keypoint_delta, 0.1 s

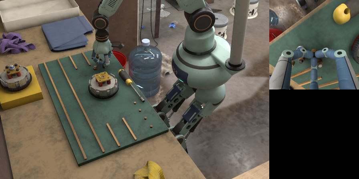R -151 905 1188, -1 100 0, -57 0 -82, 6, tips 0 -11 132, 11 6 132, -9 5 133. Base. Camera 940, 0 67 74, 100 0 0

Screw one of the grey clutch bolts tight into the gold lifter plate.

R501491500496501495504501505t500504497i493497495m507496495 B500500500
